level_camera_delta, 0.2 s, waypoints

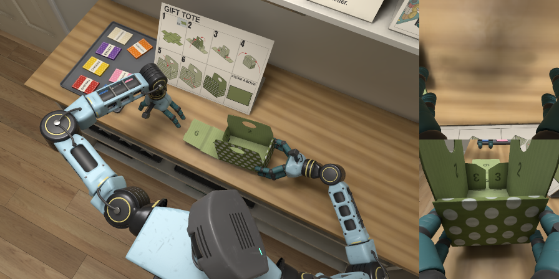R 208 1055 423, -81 42 42, 46 0 89, 105, tips 19 -58 131, 19 63 130, -19 62 131, -19 -56 132. L -161 1065 598, 0 100 0, -90 0 44, 112, tips 19 78 123, 19 -78 123, -19 -78 124, -19 78 124. Base. Camera 1929, 1 91 42, 100 -1 0

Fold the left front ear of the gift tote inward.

R515541495513501526484t500533502i500443499m500443497r500555493 L518530492500500500500t500499500i500501500m500500500r500500500 B500499499
